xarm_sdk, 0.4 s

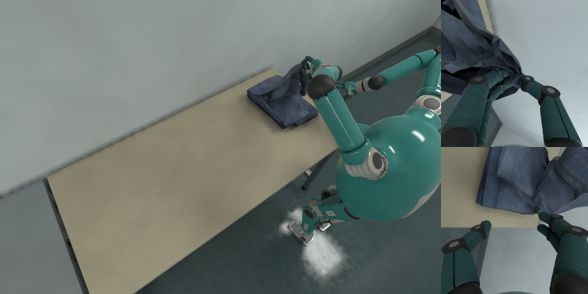R 439 -197 180, 65 31 -70, 64 28 72, 80, tips 0 -49 145, 12 48 147, -12 48 147. L 586 -50 355, 85 -27 -46, 44 -14 89, 0, tips 0 8 146, 12 -8 147, -12 -7 147. Base. Camera -20 960 1195, 43 -35 -83, -59 -81 3
right.set_servo_cartesian([439.4, -197.4, 179.5, 134.1, -0.8, 114.6])
right.set_gripper_position(538)
right.move_thumb(0.0, -48.9, 145.5)
right.move_index(11.5, 48.1, 147.0)
right.move_middle(-11.5, 47.8, 146.6)
left.set_servo_cartesian([585.9, -49.8, 354.7, 117.4, 0.0, 72.4])
left.set_gripper_position(0)
left.move_thumb(0.0, 8.4, 146.0)
left.move_index(11.5, -8.1, 147.4)
left.move_middle(-11.5, -6.8, 146.8)
base.move(0.0, 0.0, 0.0)

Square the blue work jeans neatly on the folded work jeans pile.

right.set_servo_cartesian([437.4, -197.3, 178.7, 134.0, -0.8, 114.1])
right.set_gripper_position(542)
right.move_thumb(0.0, -49.2, 145.5)
right.move_index(11.5, 48.5, 147.0)
right.move_middle(-11.5, 48.2, 146.6)
left.set_servo_cartesian([549.7, -49.5, 321.5, 120.4, 0.1, 73.3])
left.move_thumb(0.0, -24.3, 124.7)
left.move_index(11.5, 18.2, 132.4)
left.move_middle(-11.5, 17.9, 133.2)
base.move(0.2, 0.0, 0.0)
